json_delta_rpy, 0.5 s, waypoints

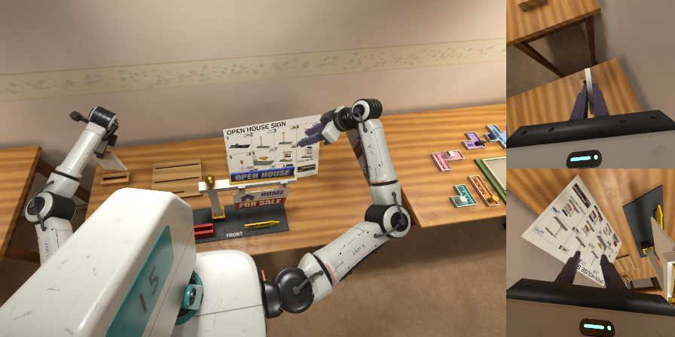R 532 -420 314, 34 40 -85, -76 65 0, 50. L 639 376 207, 12 49 -86, 97 -23 1, 12. Base. Camera 34 -135 1008, 49 -9 -87, -15 -99 2

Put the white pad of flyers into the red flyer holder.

{"right": {"position": {"x": 0.0, "y": 0.1, "z": 0.0}}, "left": {"position": {"x": 1.5, "y": -85.9, "z": 32.3}, "rotation": {"roll": 1.4, "pitch": -0.2, "yaw": -34.6}, "grip": 0.06}}
